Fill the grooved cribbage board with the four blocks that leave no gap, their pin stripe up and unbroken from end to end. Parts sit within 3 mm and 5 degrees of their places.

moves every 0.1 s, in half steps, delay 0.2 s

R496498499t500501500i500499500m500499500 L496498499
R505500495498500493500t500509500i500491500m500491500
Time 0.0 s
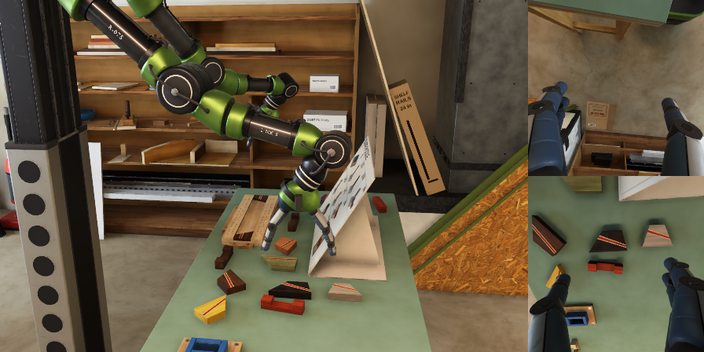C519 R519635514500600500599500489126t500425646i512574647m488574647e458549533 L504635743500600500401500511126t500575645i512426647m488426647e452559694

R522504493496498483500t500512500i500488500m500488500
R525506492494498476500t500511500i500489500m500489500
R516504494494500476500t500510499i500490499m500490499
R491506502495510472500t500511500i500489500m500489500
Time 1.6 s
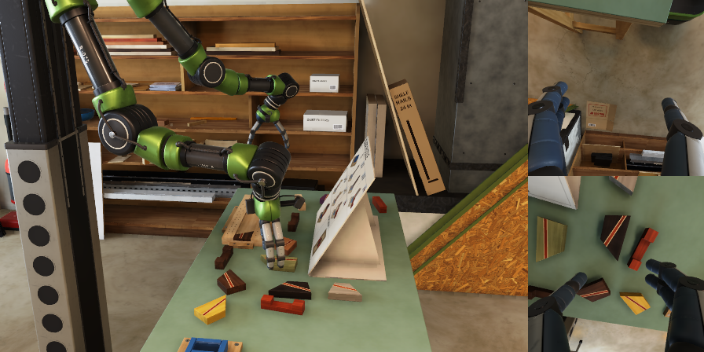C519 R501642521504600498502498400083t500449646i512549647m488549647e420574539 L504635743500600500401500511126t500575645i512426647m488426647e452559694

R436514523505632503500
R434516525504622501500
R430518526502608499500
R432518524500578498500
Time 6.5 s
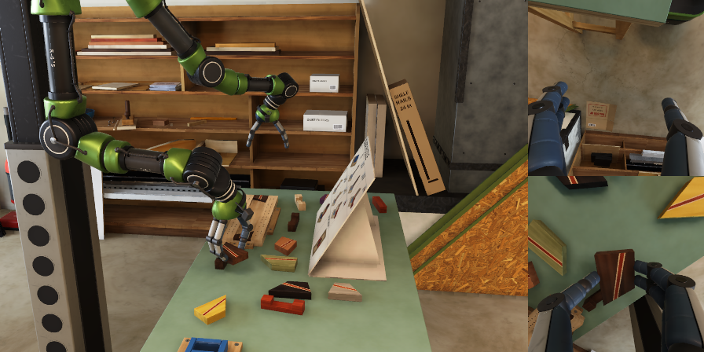C519 R480648543502600499433500426044t500470645i512531647m488531647e385579553 L504635743500600500401500511126t500575645i512426647m488426647e452559694

R511498612500376494500
R509498612500376494500
R509498612498376493500
R509500612498376493500
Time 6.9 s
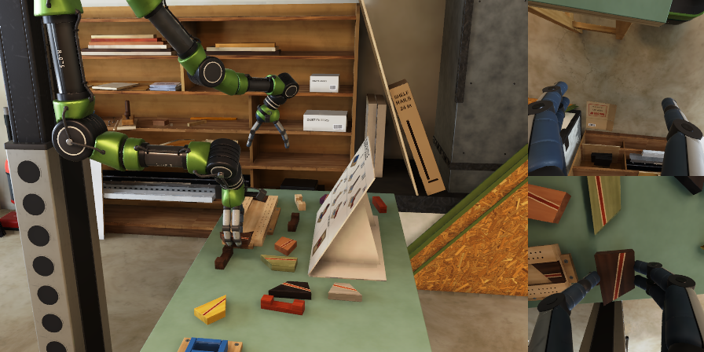C519 R483648561505600500492500400044t500470645i512531647m488531647e393579551 L504635743500600500401500511126t500575645i512426647m488426647e452559694

R509500612496376493500
R509500614494376490500
R508500617493378488500
R509500620493384488500
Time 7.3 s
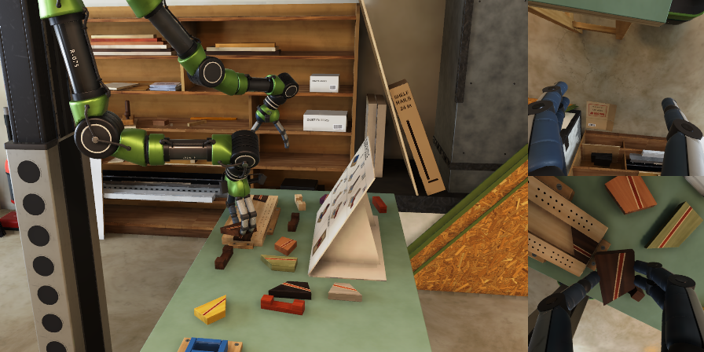C519 R485648581509600502563495423044t500470645i512531647m488531647e408578554 L504635743500600500401500511126t500575645i512426647m488426647e452559694

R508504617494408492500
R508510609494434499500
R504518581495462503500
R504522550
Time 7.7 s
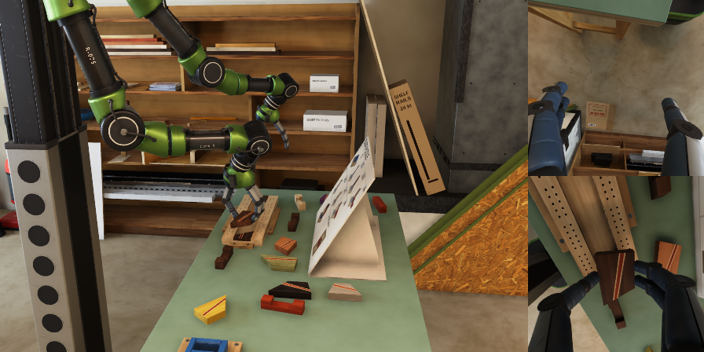C519 R487648597513599504594489467044t500470645i512531647m488531647e416576560 L504635743500600500401500511126t500575645i512426647m488426647e452559694

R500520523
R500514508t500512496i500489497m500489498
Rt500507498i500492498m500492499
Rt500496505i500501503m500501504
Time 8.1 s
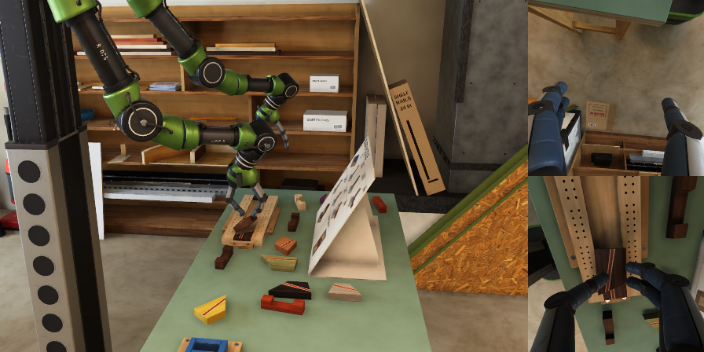C519 R488651608511599503598489483018t500484641i512520644m488520644e423572567 L504635743500600500401500511126t500575645i512426647m488426647e452559694

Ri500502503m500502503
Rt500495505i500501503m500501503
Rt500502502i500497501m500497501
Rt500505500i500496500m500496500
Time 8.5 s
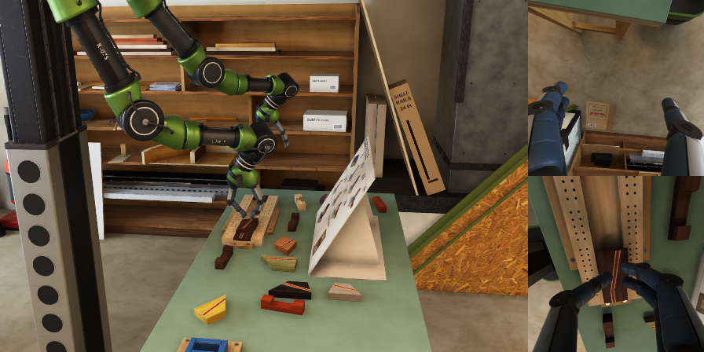C519 R488652609511599504598489483015t500485644i512517646m488517646e424572567 L504635743500600500401500511126t500575645i512426647m488426647e452559694

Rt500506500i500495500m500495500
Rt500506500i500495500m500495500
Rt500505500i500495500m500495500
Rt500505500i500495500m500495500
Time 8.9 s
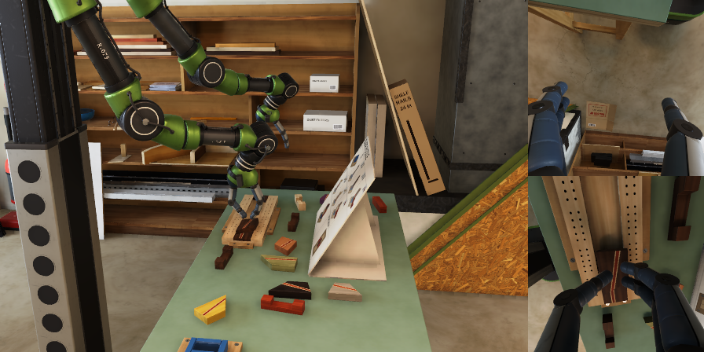C519 R488653609511599504598489483009t500487646i512514646m488514647e424572567 L504635743500600500401500511126t500575645i512426647m488426647e452559694

Rt500494500i500503500m500503500
Rt500485500i500513500m500513500
R496498499500500502500t500476500i500522500m500522500
R496498499499500504500t500473500i500527500m500527500
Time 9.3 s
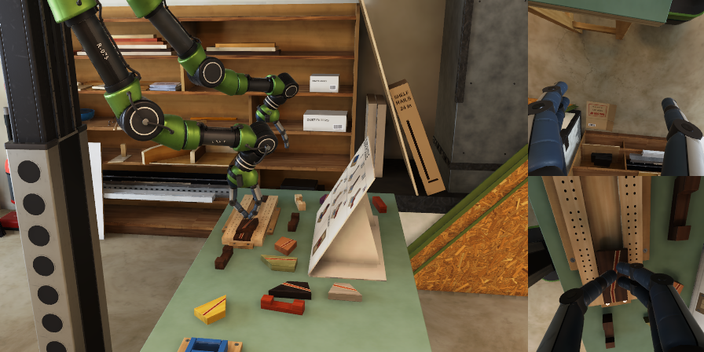C519 R488653609511599504598489483003t500490646i512510647m488510647e424572567 L504635743500600500401500511126t500575645i512426647m488426647e452559694

R496498499499498506500t500478500i500522500m500522500
R496500499498498508500
R496500499498498510500
R496500499496500509500
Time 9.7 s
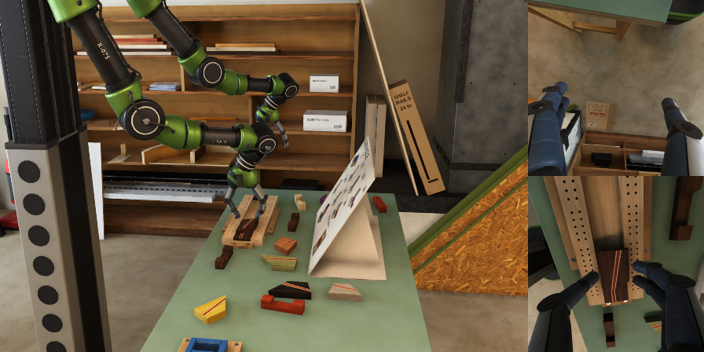C519 R488652609509600503598491484059t500461646i512537647m488537647e425571568 L504635743500600500401500511126t500575645i512426647m488426647e452559694

R496498499496500509500
R496498499496500509500
R494500499498498508500
R496500499499498506500
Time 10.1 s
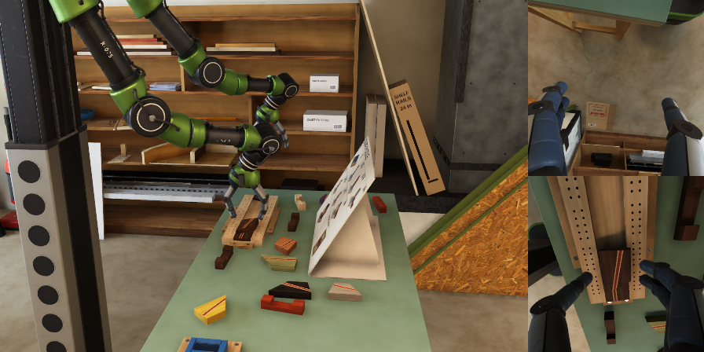C519 R488653609505600501599496484066t500458646i512541647m488541647e428570569 L504635743500600500401500511126t500575645i512426647m488426647e452559694

hold
R499512498500500502500
R497524497
R497532497
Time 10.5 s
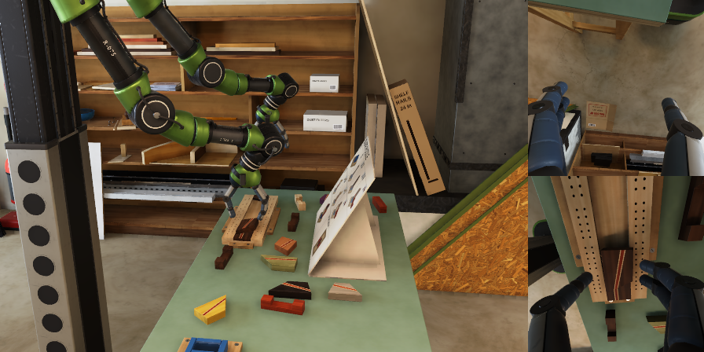C519 R487653609501600500599499485066t500458646i512541647m488541647e430569570 L504635743500600500401500511126t500575645i512426647m488426647e452559694

R499530498
R498524500
R498516500
hold
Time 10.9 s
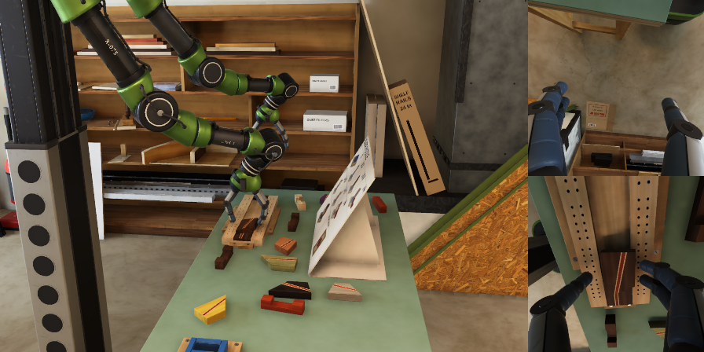C519 R487657609500600500599500485066t500458646i512541647m488541647e432567571 L504635743500600500401500511126t500575645i512426647m488426647e452559694

hold
hold
hold
Rt500505500i500495500m500495500
hold
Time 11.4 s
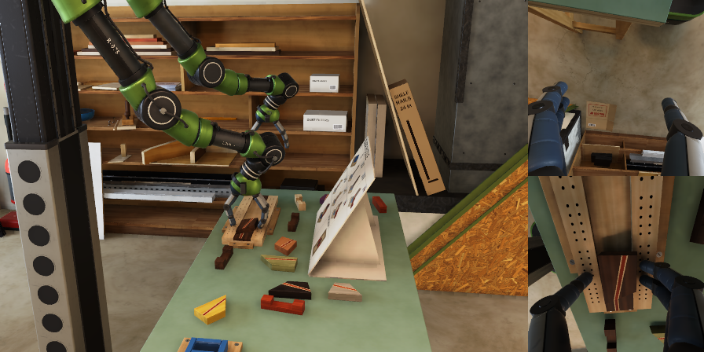C519 R487659609500600500599500485066t500458646i512541647m488541647e434567572 L504635743500600500401500511126t500575645i512426647m488426647e452559694

Ri500495500
Rt500505500i500495500m500495500
Rt500505500i500495500m500495500
Rt500505500i500495500m500495500
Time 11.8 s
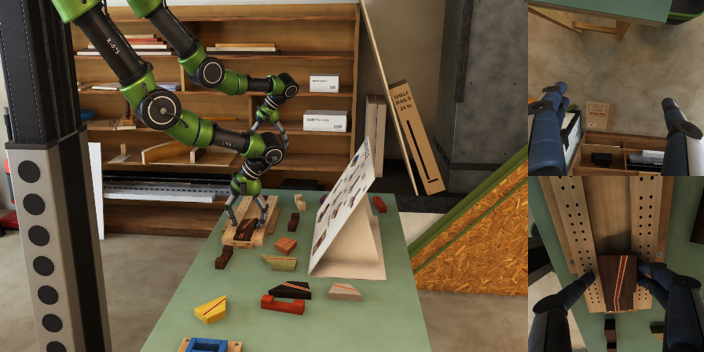C519 R487659609500600500599500485057t500462646i512537647m488536647e434567572 L504635743500600500401500511126t500575645i512426647m488426647e452559694

Rt500506500i500495500m500495500
Rt500506500i500495500m500495500
Rt500502499i500499499m500498499
Rt500505498i500496499m500496499
Rt500509497i500494498m500494498
Rt500510498i500493499m500493499
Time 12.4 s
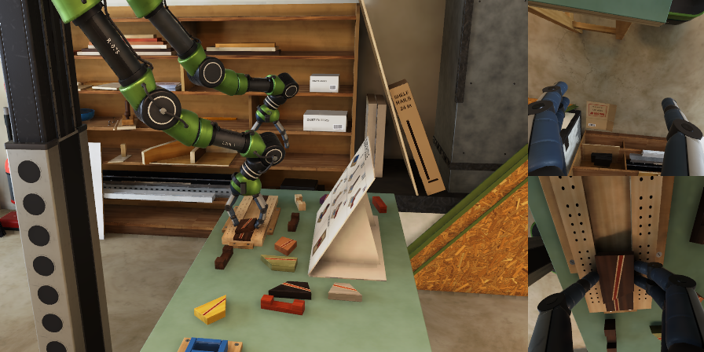C519 R487659609500600500599500485047t500467646i512532647m488532647e434567572 L504635743500600500401500511126t500575645i512426647m488426647e452559694

hold
Ri500493499
Rm500492499
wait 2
R497498495
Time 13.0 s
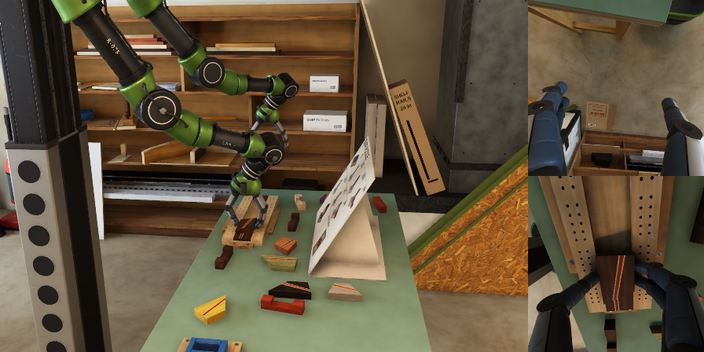C519 R487659609500600500599500485046t500469645i512532646m488532647e434567572 L504635743500600500401500511126t500575645i512426647m488426647e452559694

hold
R496500493
hold
R495498495
R495498497
R495498497
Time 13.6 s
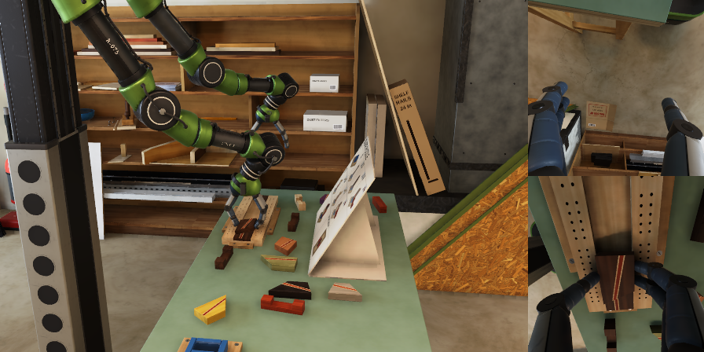C519 R487659608500600500599500485046t500469645i512532646m488532647e433567571 L504635743500600500401500511126t500575645i512426647m488426647e452559694

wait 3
Rt500504499i500496499m500496499
R496496499t500499500i500499500m500499500
Rt500498500i500502500m500502500
R497494497t500497500i500503500m500503500
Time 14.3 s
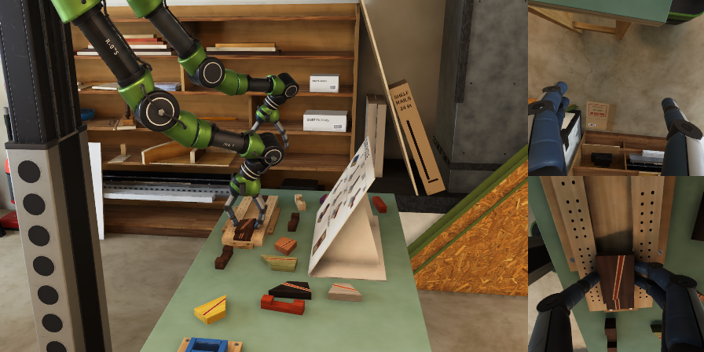C519 R487659608500600500599500485047t500468645i512532646m488532647e433567571 L504635743500600500401500511126t500575645i512426647m488426647e452559694

R497490497t500497500i500504500m500504500
R497486497t500492500i500508500m500508500
R498480500t500485500i500515500m500515500
R498478500t500486500
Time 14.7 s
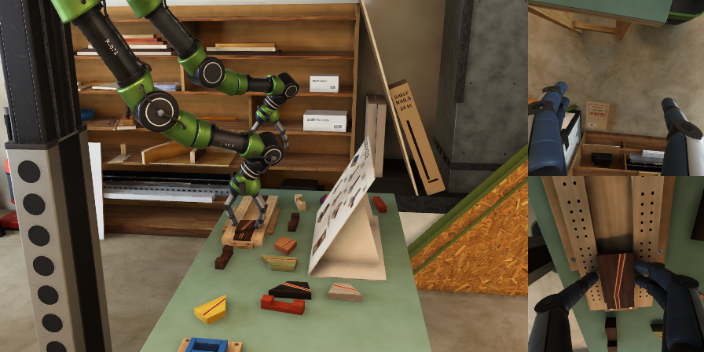C519 R486658608500600500599500485053t500465645i512535646m488535647e432568571 L504635743500600500401500511126t500575645i512426647m488426647e452559694

R498482500t500490500
hold
hold
hold
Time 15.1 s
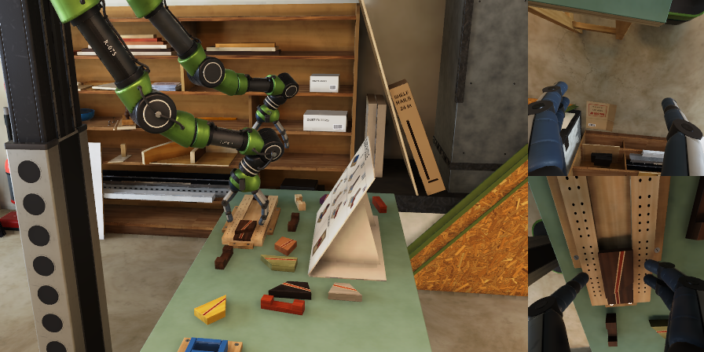C519 R486656608500600500599500485080t500451645i512548647m488548647e431568570 L504635743500600500401500511126t500575645i512426647m488426647e452559694

R499498498
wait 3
R497488497503500497500
R496476491507498489500
R489466462512488476500
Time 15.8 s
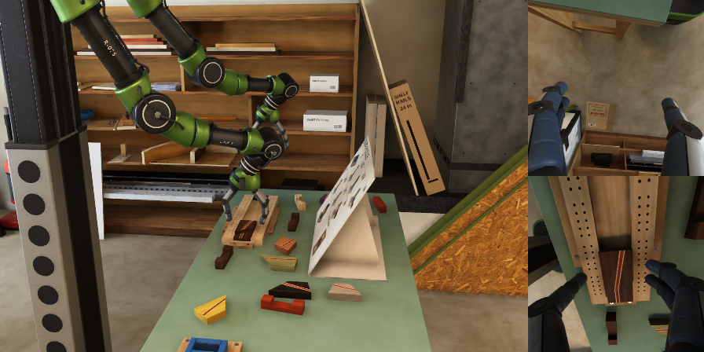C519 R487655608501600500599499485082t500450645i512549646m488549647e430569570 L504635743500600500401500511126t500575645i512426647m488426647e452559694

R482460425516476463500
R472466388509450455500
R469476360497426454500
R468486348481406462500
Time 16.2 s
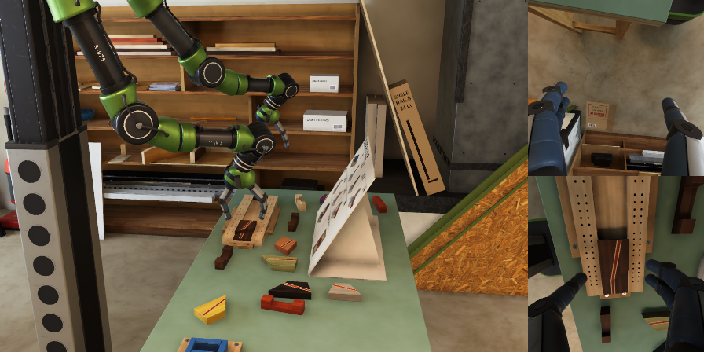C519 R486651602513599507599487492082t500450645i512549646m488549647e421574564 L504635743500600500401500511126t500575645i512426647m488426647e452559694

R470492346467394475500
R473496351460390494500
R476496356456392512500
R479496361461396525500
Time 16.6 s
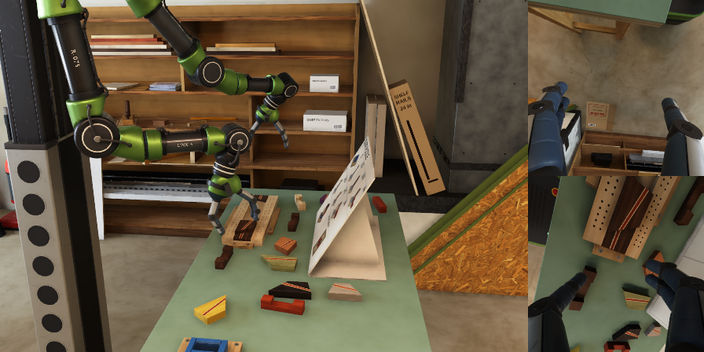C519 R481648576528595509583471548082t500450645i512549646m488549647e398579553 L504635743500600500401500511126t500575645i512426647m488426647e452559694

R478498365465398533500
R479498363473396533500
R477498360481394528500
R474496355486390521500
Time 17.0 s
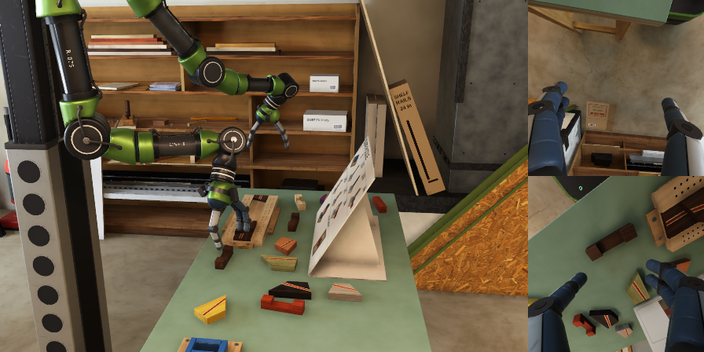C519 R478648555511599503545492589082t500450645i512549646m488549647e395579552 L504635743500600500401500511126t500575645i512426647m488426647e452559694

R473496353490388514500
R473498353494388507500
R474498357496394501500
R475498360496406499500
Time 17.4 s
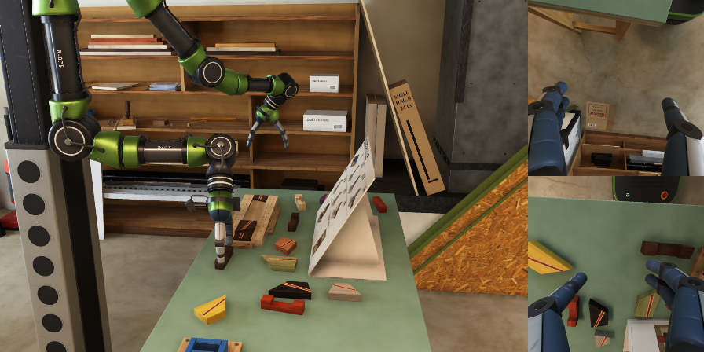C519 R474648533500600502487498599082t500450645i512549646m488549647e386579551 L504635743500600500401500511126t500575645i512426647m488426647e452559694

R476496364495420497500
R479496369495440495500
R481498378495460495500
R483498401497478497500
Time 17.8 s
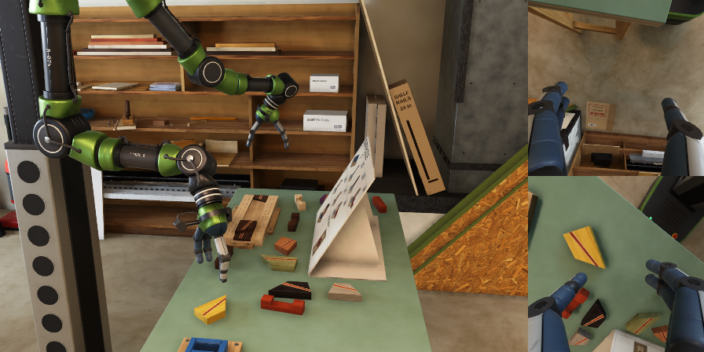C519 R471647515499600502447498584082t500450645i512549646m488549647e381579554 L504635743500600500401500511126t500575645i512426647m488426647e452559694

R487498427
R490498456
R494498476498498500500
hold
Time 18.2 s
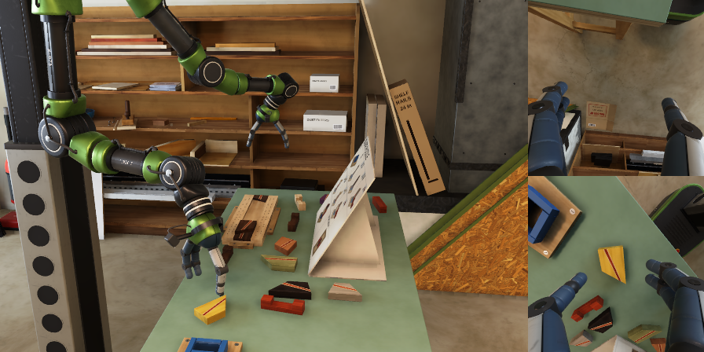C519 R468647499500600501436499577082t500450645i512549646m488549647e383579556 L504635743500600500401500511126t500575645i512426647m488426647e452559694

hold
R497500497
hold
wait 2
R502514500t500504500i500495500m500496500
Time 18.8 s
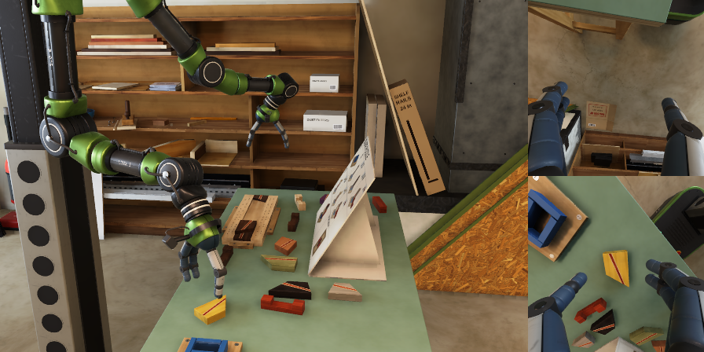C519 R468647498500600500435500576082t500450645i512549646m488549647e383579556 L504635743500600500401500511126t500575645i512426647m488426647e452559694

R503528503t500505500
R507548506t500505500i500495500m500496500
R507560506500498500500t500505500i500495500m500495500
R507564506t500505500i500495500
R505560503t500505500i500495500m500495500
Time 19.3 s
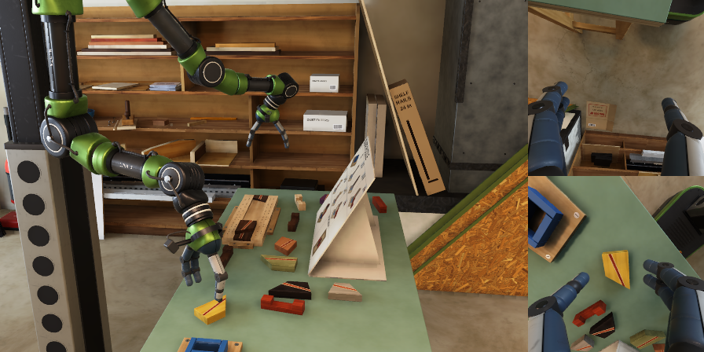C519 R469651498500600500435500576075t500454645i512545646m488546647e384579555 L504635743500600500401500511126t500575645i512426647m488426647e452559694

R501548502t500505500i500495500m500495500
R500536502500500498500t500505500i500495500m500495500
R498522500t500505500i500495500m500495500
R498512500t500505500i500495500m500495500
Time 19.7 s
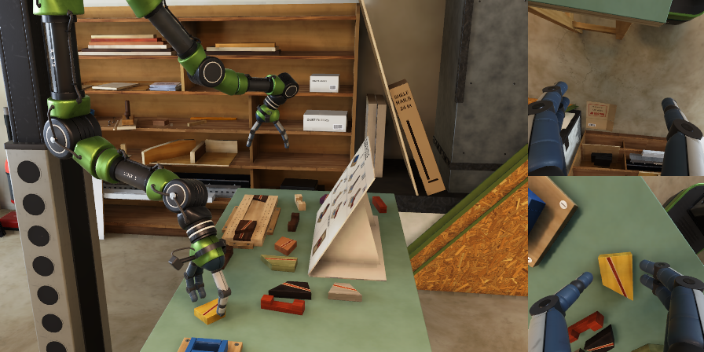C519 R470660499500600500435500576064t500459645i512540646m488541647e387579554 L504635743500600500401500511126t500575645i512426647m488426647e452559694

Rt500505500i500495500m500495500
Rt500505500i500495500m500495500
Rt500505500i500495500m500495500
R499500498t500505500i500495500m500495500
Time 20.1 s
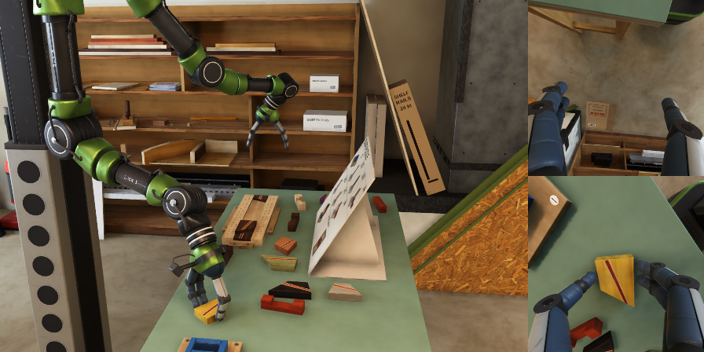C519 R470663499500600500435500576053t500465645i512534646m488535647e387579553 L504635743500600500401500511126t500575645i512426647m488426647e452559694

Rt500499500i500501500m500495500
Rt500504499i500497499m500497499
Rt500510497i500492498m500493498
Rt500517495i500488497m500489497
R498498500t500518495i500487497m500487497
R498486500t500516496
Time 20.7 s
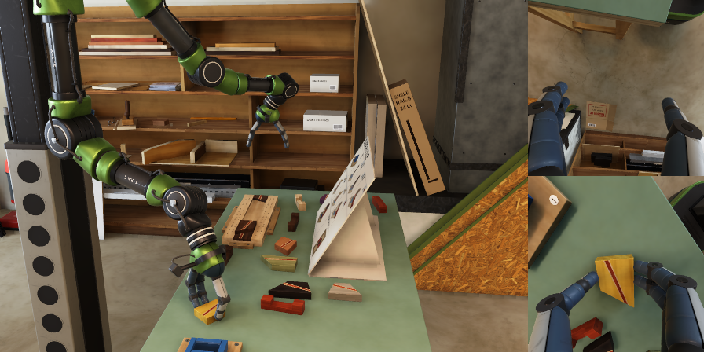C519 R470663499500600500435500576046t500468645i512531646m488531647e387579553 L504635743500600500401500511126t500575645i512426647m488426647e452559694

R500470502
R500436516
R504410540500498500500
R508412582500492498500
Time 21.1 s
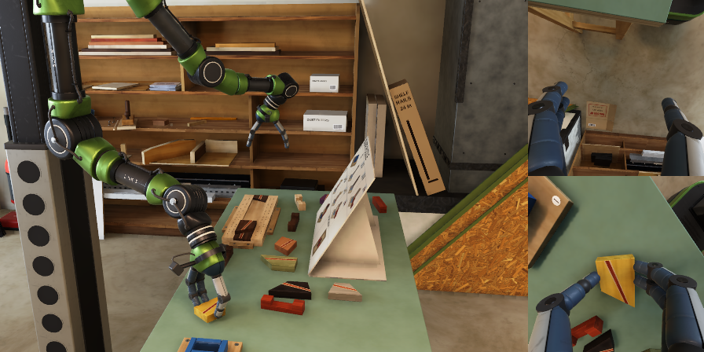C519 R470661499500600500435500576045t500470644i512531646m488531647e386579554 L504635743500600500401500511126t500575645i512426647m488426647e452559694

R515434621500486498500
R518464651503478497500
R521482662503472495500
R522494666503468495500
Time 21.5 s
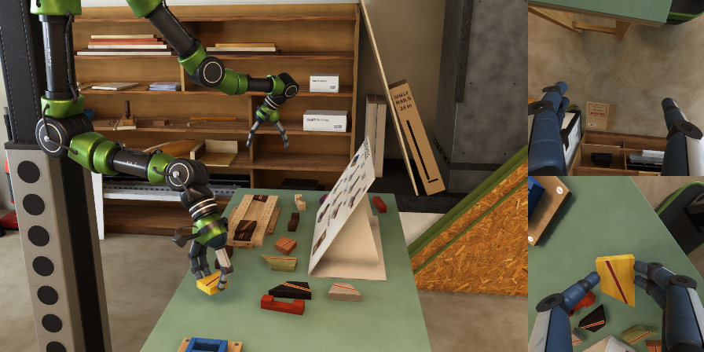C519 R472649510501600499432501574045t500470644i512531646m488531647e380579556 L504635743500600500401500511126t500575645i512426647m488426647e452559694

R522498668502466492500
R523500671502466492500
R523500671502466492500
R521500672502466492500
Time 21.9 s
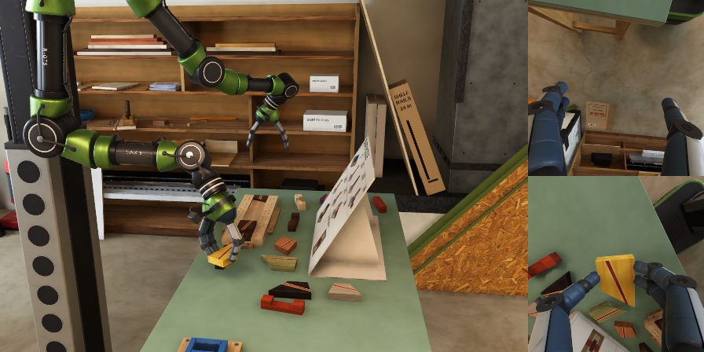C519 R476647536504600500422503562045t500470644i512531646m488531647e375578552 L504635743500600500401500511126t500575645i512426647m488426647e452559694

R523500671502464492500
R523500673502464492500
R523500671502464492500
R523500673500466494500
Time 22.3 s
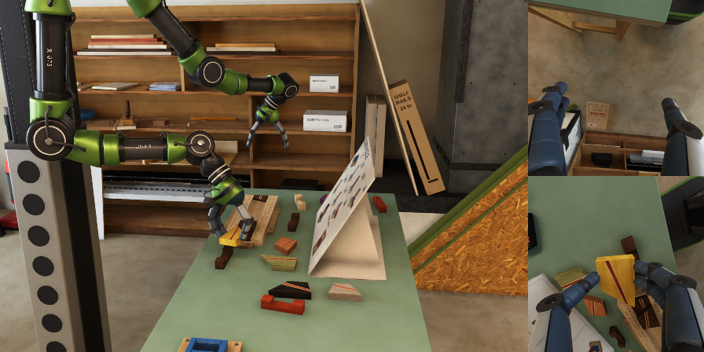C519 R480647566508600500411507544045t500470644i512531646m488531647e380579547 L504635743500600500401500511126t500575645i512426647m488426647e452559694

R521500672500466494500
R521500672500470494500
R522502668501472494500
R521506656501480496500
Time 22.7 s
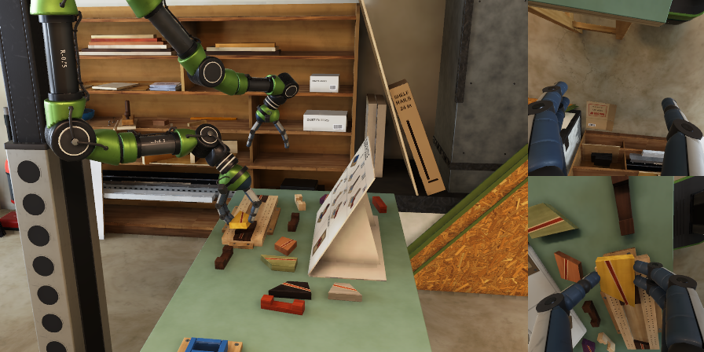C519 R484647589511599501405511529045t500470644i512531646m488531647e388579549 L504635743500600500401500511126t500575645i512426647m488426647e452559694

R518510634500486498500
R511518596
R506522559
R501520527
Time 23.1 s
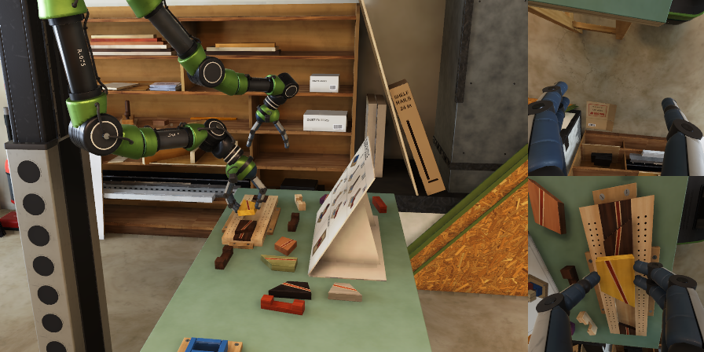C519 R488648617514599502402513516045t500470644i512531646m488531647e402578562 L504635743500600500401500511126t500575645i512426647m488426647e452559694

R500512510502500499500
R498506501
hold
hold
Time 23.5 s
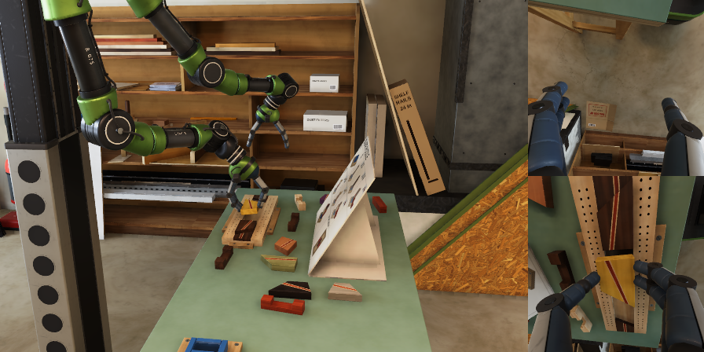C519 R489651622514599502402513515045t500470644i512531646m488531647e404577564 L504635743500600500401500511126t500575645i512426647m488426647e452559694

hold
R500500498502500500500
R500504498501498502500
R499508496
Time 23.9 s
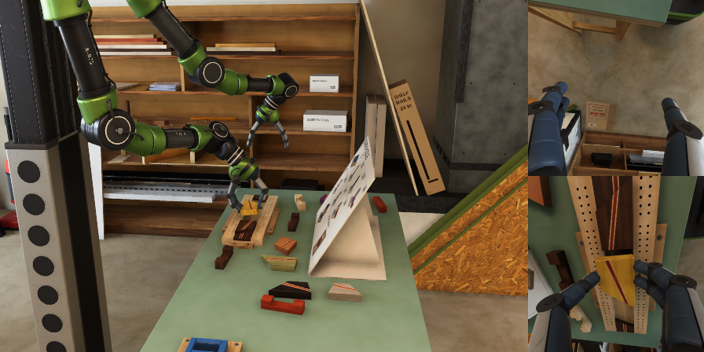C519 R489652623514599503402513515045t500470644i512531646m488531647e404577564 L504635743500600500401500511126t500575645i512426647m488426647e452559694

R499514498
R497520497
R499524498
R499522498
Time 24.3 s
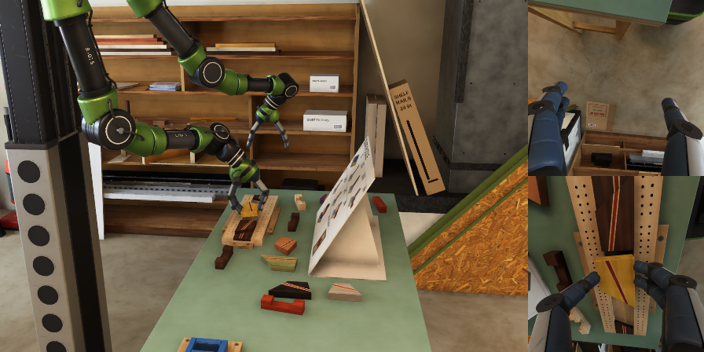C519 R489654622513599503402512515045t500470644i512531646m488531647e405577565 L504635743500600500401500511126t500575645i512426647m488426647e452559694

R499518498
R495512497
R493508494
R491504494501500502500
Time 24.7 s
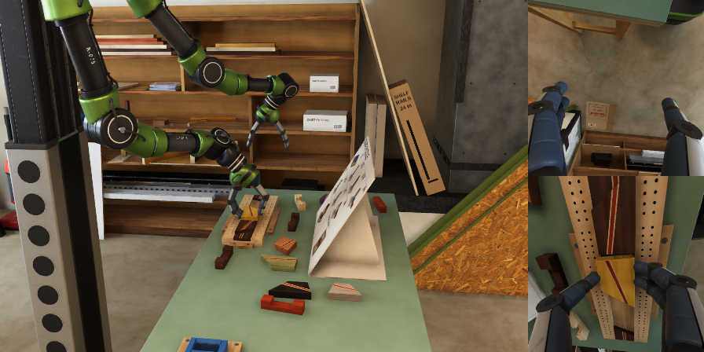C519 R489657622513599503402512515045t500470644i512531646m488531647e406577566 L504635743500600500401500511126t500575645i512426647m488426647e452559694

R493502494500500506500
R495500497500500510500
R499502498496500516500
R500504498495500519500
